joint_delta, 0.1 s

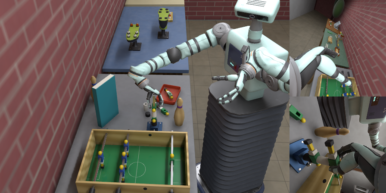R joints 67 23 -40 50 144 -115 -99, 532 -30 164, 22 57 -79, -93 38 2, 33, tips 13 17 105, 20 62 106, 6 62 106. L joints -4 107 43 123 -140 89 -50, 441 386 534, 91 -33 -27, -25 -93 29, 81, tips 13 10 103, 18 -89 104, 3 -89 105. Torso joints 339. Base. Camera 958 1154 1185, -24 -76 -60, -95 32 -3

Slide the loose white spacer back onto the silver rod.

R495513501520507497511502t500498500i500502500m500502500 L500500500500500501500500 B500500500
